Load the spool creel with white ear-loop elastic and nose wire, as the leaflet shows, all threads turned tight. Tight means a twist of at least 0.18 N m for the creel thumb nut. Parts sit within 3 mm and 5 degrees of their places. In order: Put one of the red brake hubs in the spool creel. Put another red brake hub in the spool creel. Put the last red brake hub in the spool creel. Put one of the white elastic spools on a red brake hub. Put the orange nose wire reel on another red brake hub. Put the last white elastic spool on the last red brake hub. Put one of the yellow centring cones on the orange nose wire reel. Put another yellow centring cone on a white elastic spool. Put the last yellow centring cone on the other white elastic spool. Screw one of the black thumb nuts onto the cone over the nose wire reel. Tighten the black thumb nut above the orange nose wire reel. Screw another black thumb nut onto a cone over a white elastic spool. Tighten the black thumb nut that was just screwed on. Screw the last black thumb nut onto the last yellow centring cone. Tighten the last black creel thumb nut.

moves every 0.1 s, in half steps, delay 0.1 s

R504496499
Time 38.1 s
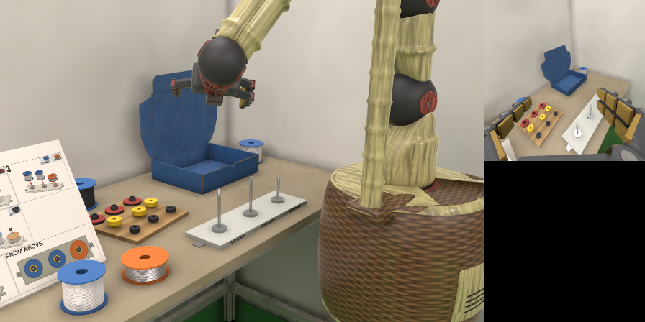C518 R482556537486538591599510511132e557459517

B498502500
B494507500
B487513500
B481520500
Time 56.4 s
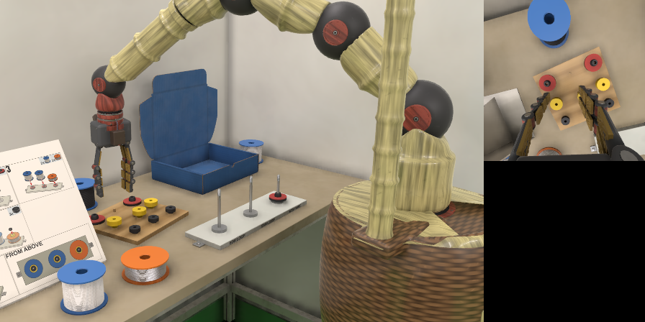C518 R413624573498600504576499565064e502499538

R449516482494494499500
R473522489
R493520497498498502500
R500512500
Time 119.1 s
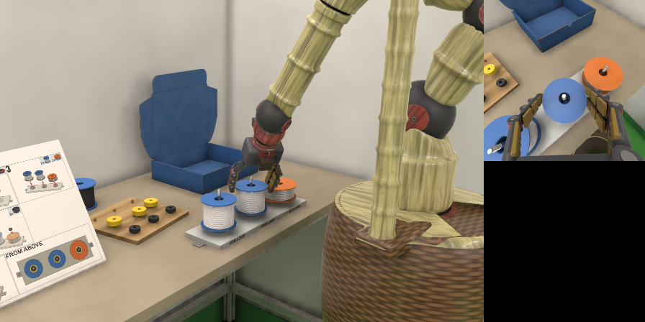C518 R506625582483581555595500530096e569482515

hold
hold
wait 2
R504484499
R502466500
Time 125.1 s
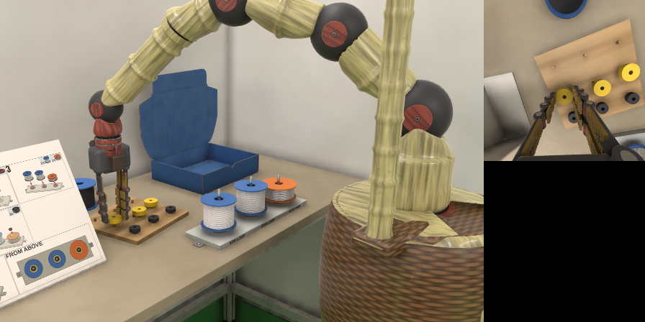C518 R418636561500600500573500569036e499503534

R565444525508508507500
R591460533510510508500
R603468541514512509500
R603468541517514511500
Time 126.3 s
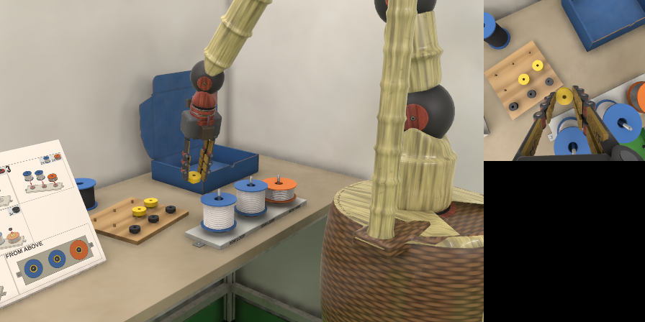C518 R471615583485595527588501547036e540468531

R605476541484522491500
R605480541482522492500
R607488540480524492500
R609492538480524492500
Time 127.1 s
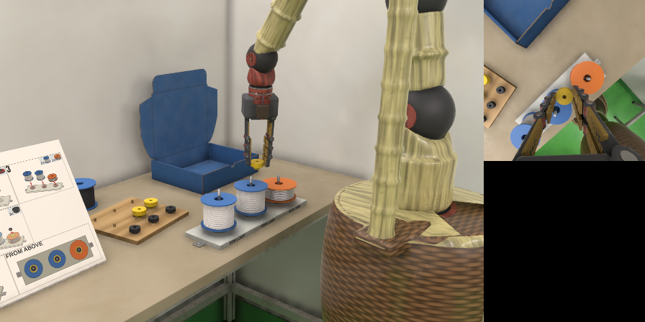C518 R513610599498600507599501516036e558462542

R560506522493514497500
R540510514498510498500
R520510506
R509510502
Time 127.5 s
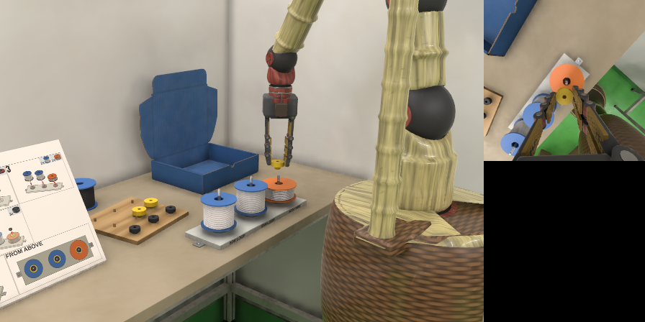C518 R526612604500600500600500505036e562462547

hold
hold
hold
hold
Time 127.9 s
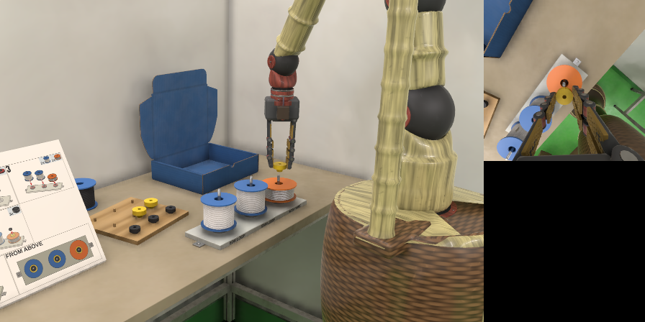C518 R527614605500600500600500504036e562463548

hold
hold
R500498498
hold
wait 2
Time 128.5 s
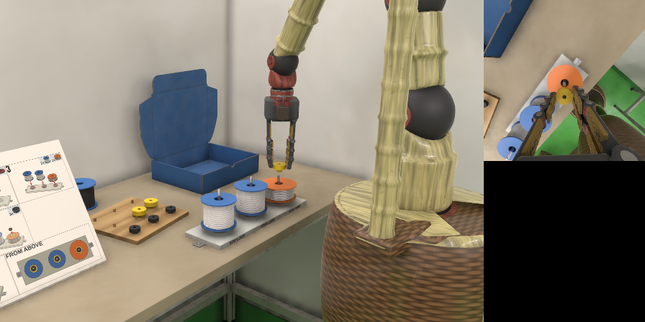C518 R527614605500600500600500504036e562463548

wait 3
R502500508
R501504516
R502508518
R501510516
R502510510
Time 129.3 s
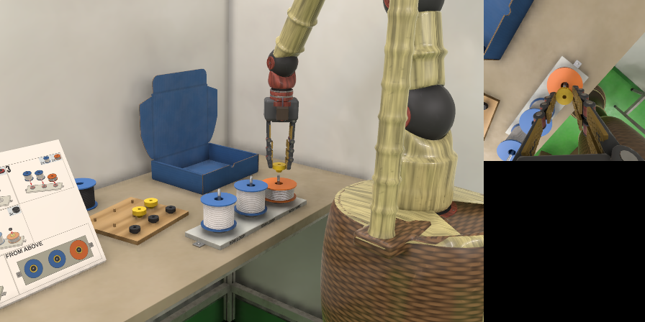C518 R526615607500600500600500504036e561465550

R502510502
R502510498
R502508498
R502508498
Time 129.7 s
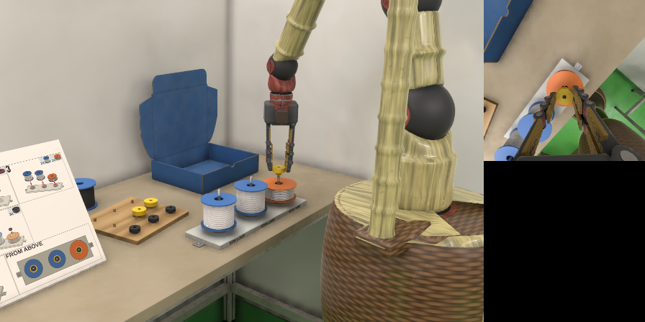C518 R526618608500600500600500504036e560466552

R502508500
R502506500
hold
hold
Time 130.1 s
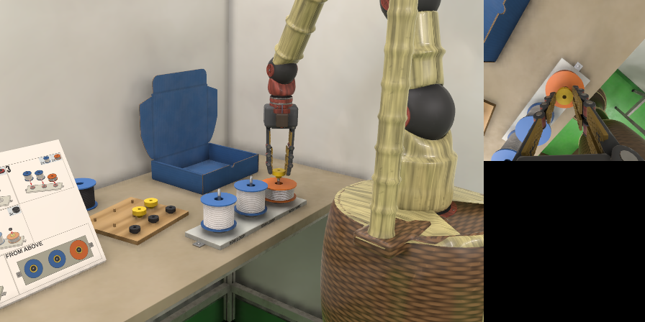C518 R527620608500600500600500504036e559467554

hold
R502504498
R502514498
R502524500
R502528500
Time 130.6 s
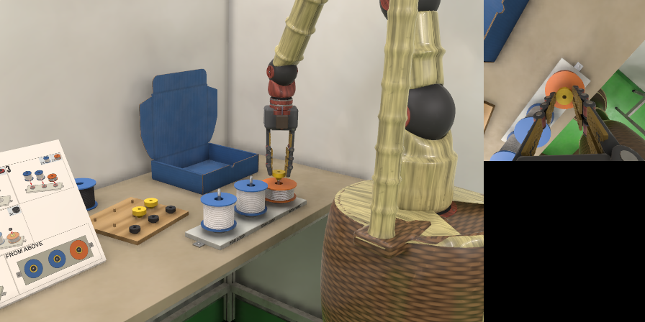C518 R527622608500600500600500504036e559468555

R502524498
R502514498
R502504498
R502500498500502500514
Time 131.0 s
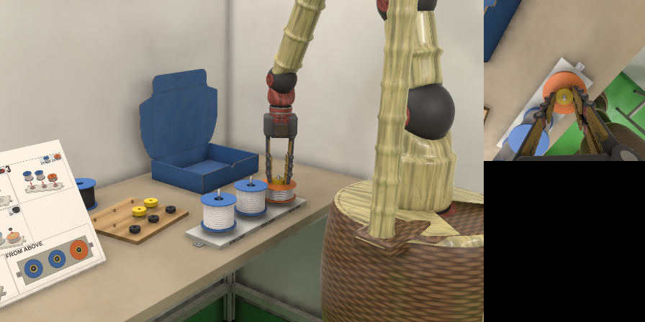C518 R526627608500600500600500504036e557471557

hold
hold
hold
hold
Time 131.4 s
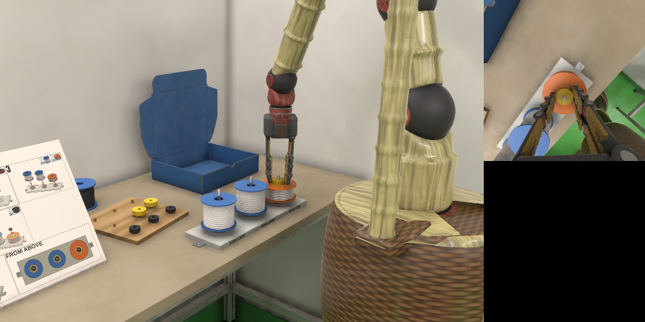C518 R526627608500600500600500503036e557471558

hold
R502496500
hold
hold
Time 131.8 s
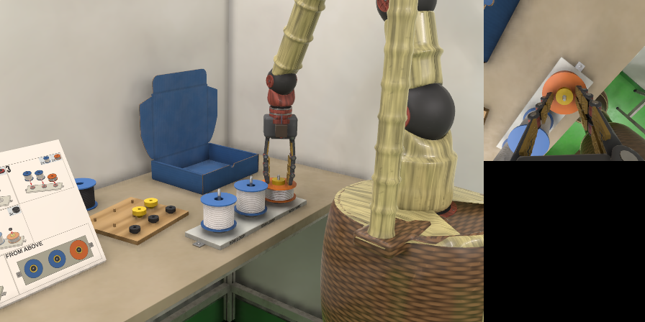C518 R526627608500600500600500503050e557471558

hold
R502484500
R502468498
R495446497500498502500
R483434496502494502500
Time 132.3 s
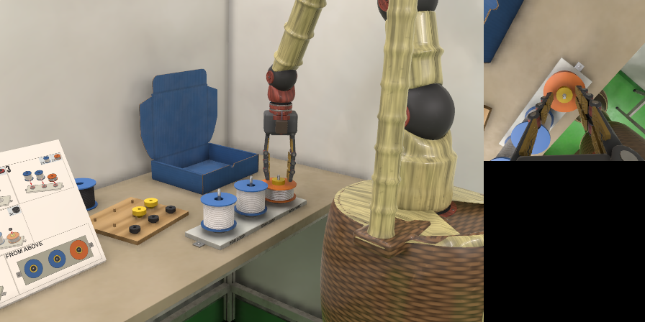C518 R526624608500600500600500503050e558470556

R447446493508488500500
R413470488512482499500
R392494483516478501500
R388504485521478504500
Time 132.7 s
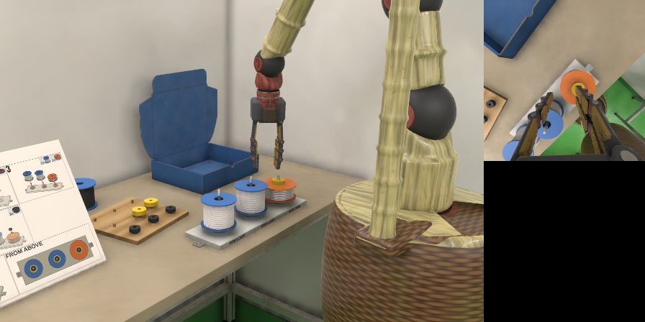C518 R514615607500600506599500513050e557465549

R392510483524478505500
R392510485524478507500
R392508485520480508500
R392510485514482507500
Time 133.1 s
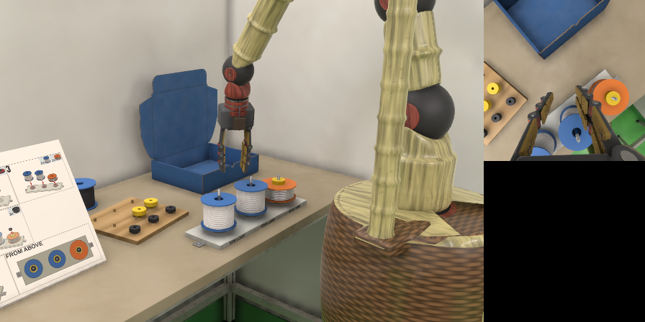C518 R491617603495597522596499528050e546468544

R390510485503482503500
R390510483492482500500
R390510483483484496500
R392512483478484493500
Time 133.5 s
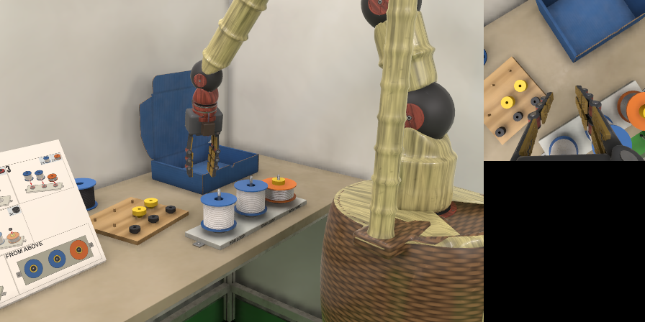C518 R468620599492597521592499540050e534474543

R392512483476484491500
R396510482476486493500
R406510484480488494500
R421512486487490497500
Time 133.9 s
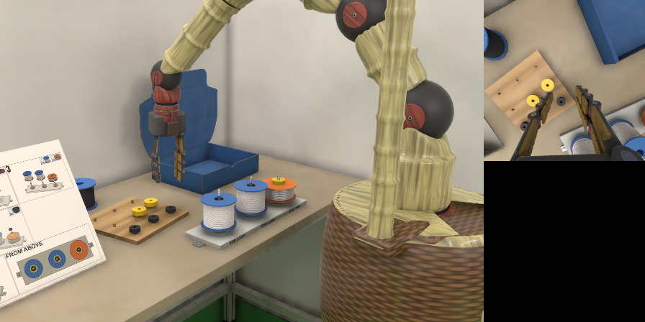C518 R446623596498600505587499549050e520486548

R449518491491494498500
R474522495
R491520498498498502500
R500512500
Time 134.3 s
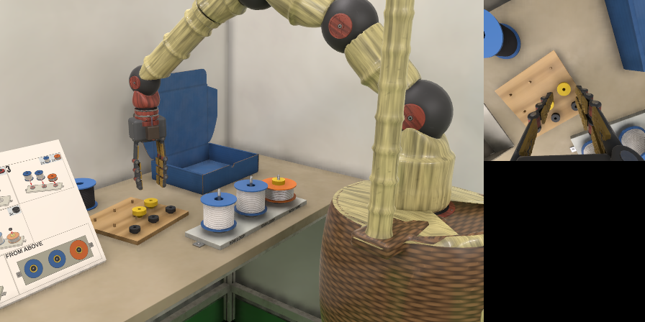C518 R436627594501600500585499552050e511496550

R502504500
hold
hold
hold
hold
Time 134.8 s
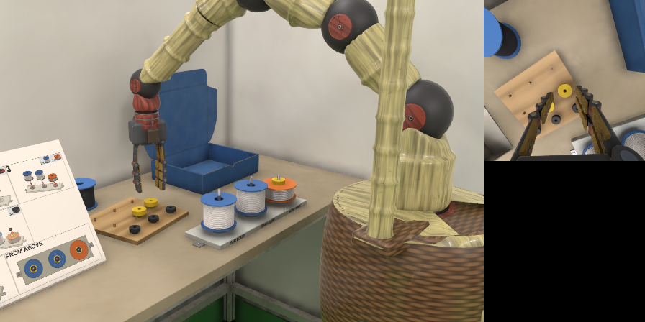C518 R436629594500600500585500552050e510497550

hold
R506496501
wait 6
R502506500
R502518500
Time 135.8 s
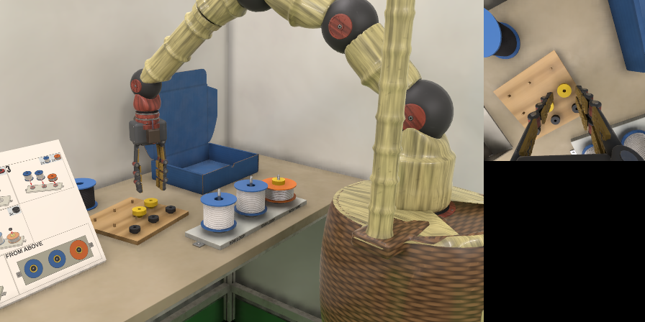C518 R436629594500600500585500552050e510497551

R503532497
R503536497
R504532499
R502524500
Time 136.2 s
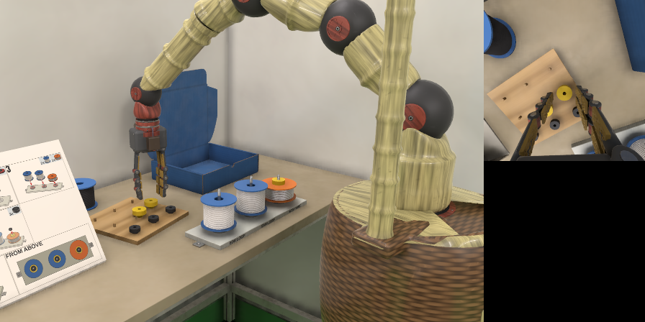C518 R436635594500600500585500552050e509501552

R502512500
hold
hold
R504494499500500500475
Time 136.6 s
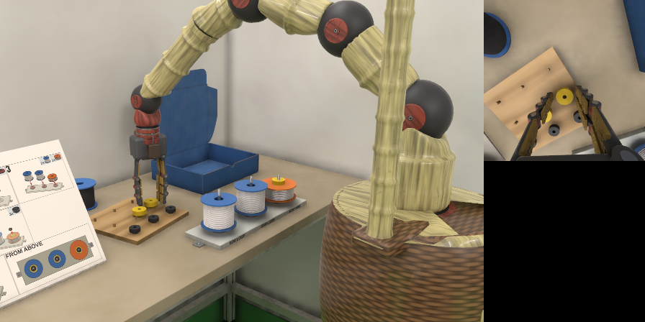C518 R436639594500600500585500552050e508503552

hold
R502496502
hold
hold
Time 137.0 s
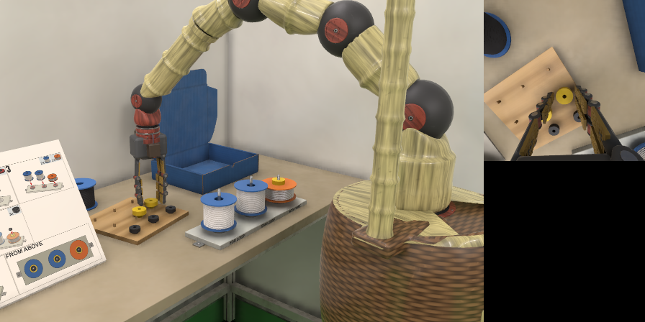C518 R436639594500600500585500552044e508503552

hold
hold
hold
hold
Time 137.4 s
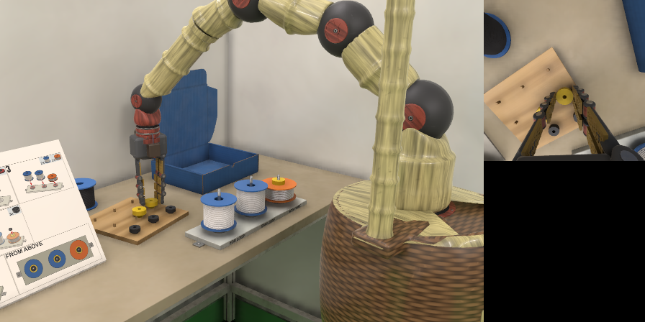C518 R436639594500600500585500552036e508503552

hold
R504482499
R506466499
R521444495505502503500
R543434491509504504500
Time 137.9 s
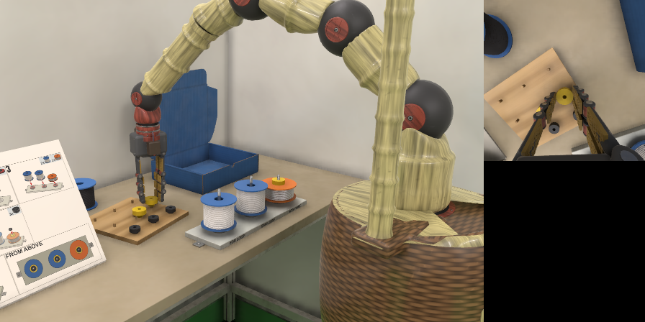C518 R436636594500600500585500552036e509501552

R570434485518506508500
R594444482525506513500
R608452481532508516500
R610452480532508516500
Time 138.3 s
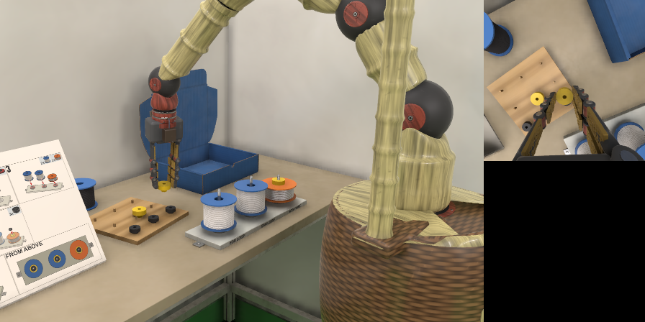C518 R449624592493599512587500549036e521484544

R607452477525508511500
R607452477515510505500
R608452479497512497500
R612452478479512488500
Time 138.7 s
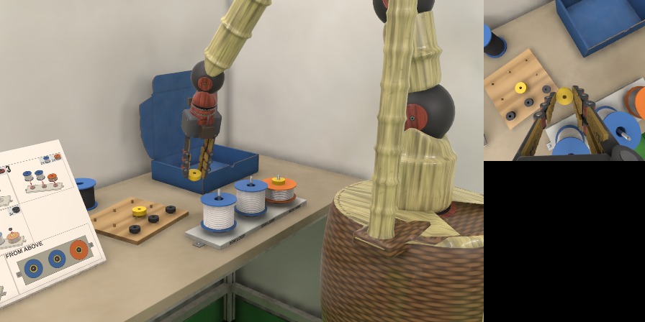C518 R470615587484594530590501545036e540469533

R610452478468512484500
R607454475464512483500
R601458474466512487500
R591466476471510490500
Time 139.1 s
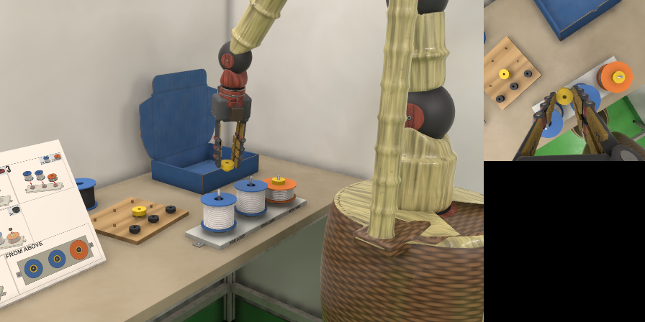C518 R493606583494599514593500537036e553459531

R566490484482508494500
R539514491491506496500
R516524497
R506518499498500498500
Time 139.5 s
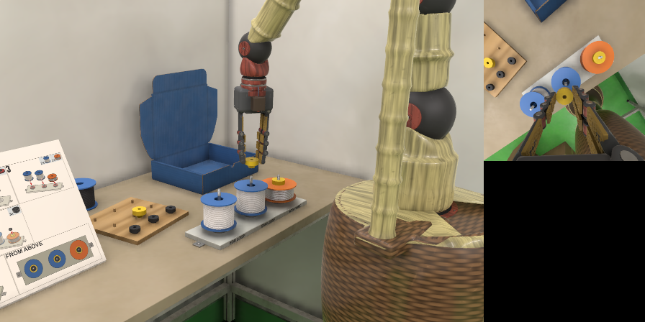C518 R507604579499600501595501531036e559457531

hold
R504500499
hold
hold
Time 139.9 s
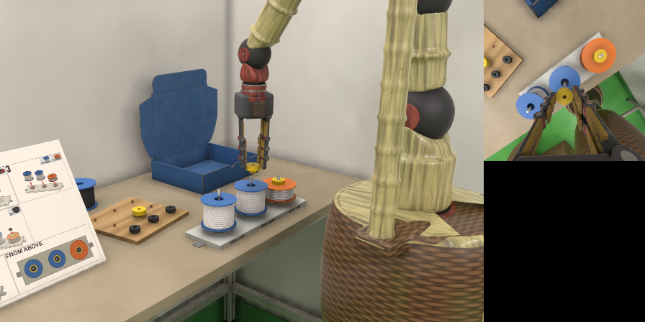C518 R507606579500600500595500531036e558458532

hold
hold
hold
hold
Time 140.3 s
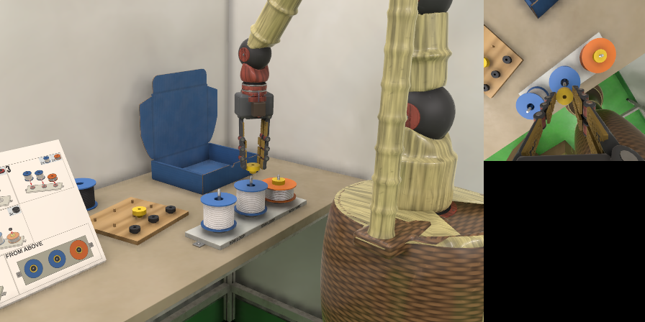C518 R507607579500600500595500531036e558458533

hold
R502500508
R499502515
R498506519
R498506517
R500508508
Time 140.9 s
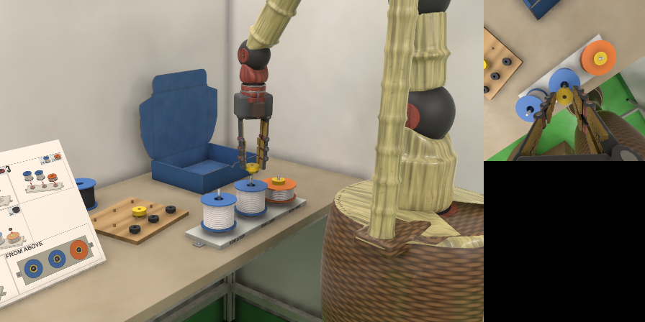C518 R506608582500600500595500531036e557459535

R502508502
R504510499
R504510499
R502510500
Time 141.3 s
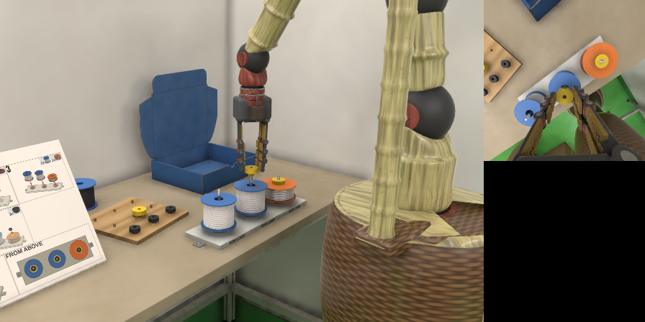C518 R506610583500600500595500531036e555460536

R502508500
R502504500
hold
hold
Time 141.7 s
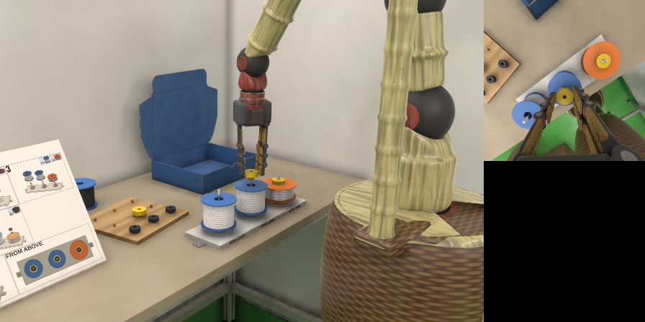C518 R506612583500600500595500531036e554461537

R502504502
R502514502
R504524499
R504528499
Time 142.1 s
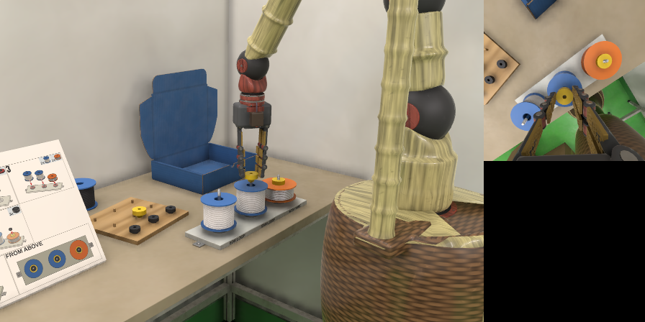C518 R506614583500600500595500531036e553462538

R504524499
R502514500
R502504500
R502500500500500500514
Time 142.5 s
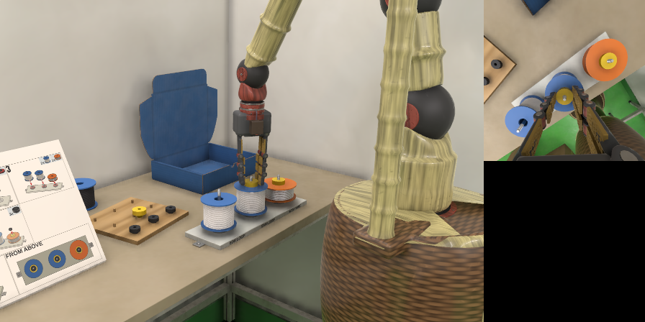C518 R506619583500600500595500531036e551464541

R504498499
hold
hold
hold
hold
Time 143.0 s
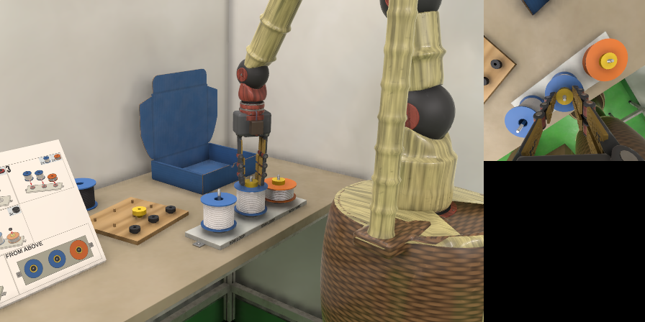C518 R506619583500600500595500531037e550465541

hold
hold
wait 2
R502484500
R500470500
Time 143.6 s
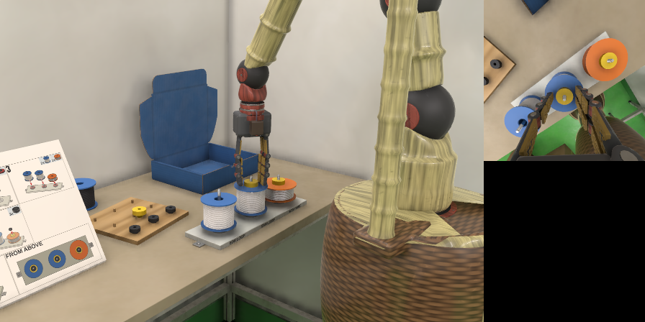C518 R506619583500600500595500531050e550465541

R496448499
R485438497504498501500
R451446498513490505500
R418470497522484507500
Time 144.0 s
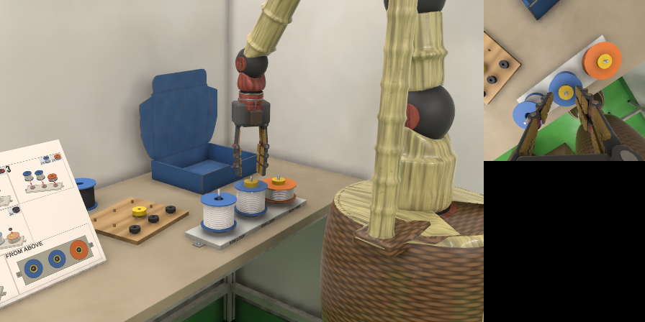C518 R505611583500600501595500531050e554461536

R397496498529484510500
R393514499534484513500
R395522498534484517500
R397524496531484518500
